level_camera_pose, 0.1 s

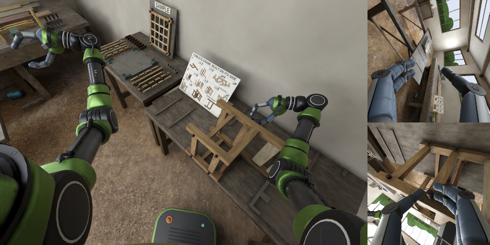R 356 623 462, -67 74 -5, 62 51 -60, 18, tips 0 -18 145, 12 17 146, -12 17 146. L -607 338 547, -87 26 -43, -36 -91 19, 51, tips 0 35 145, 12 -34 146, -12 -34 147. Base. Head 8 55. Camera 1701, 0 82 57, 100 0 0
R589656365433574495562551440018t500500500i500500500m500500500 L348585387413526457464409519051t500500500i500500500m500500500 B500500500 E500500

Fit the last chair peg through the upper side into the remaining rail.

R591656367433574495562552441019i500501500 L348585387413526457464409519052
